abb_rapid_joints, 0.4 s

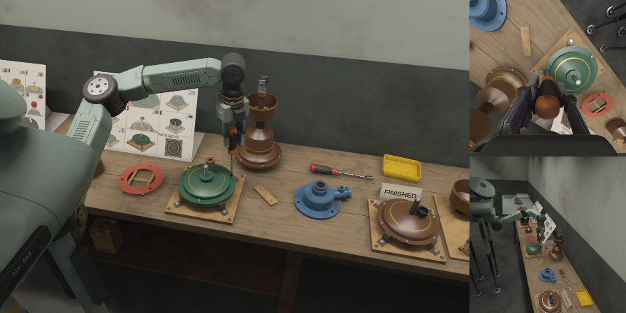R joints -8 113 83 83 67 99 -122, 663 -327 224, 0 0 -100, -70 71 0, 30. Torso joints 595. Base. Camera -223 -529 934, 74 16 -65, 22 -98 1
MoveAbsJ [-8.0,113.3,83.4,82.6,67.5,99.1,-122.3], vmax, fine, tool0;
g_MoveTo 30.4;
Set_torso [595.2];
Set_base [0.0,0.0,0.0];

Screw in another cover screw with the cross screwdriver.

MoveAbsJ [-7.8,109.2,78.9,83.5,71.9,102.7,-70.7], vmax, fine, tool0;
g_MoveTo 21.4;
Set_base [0.1,-0.2,0.0];
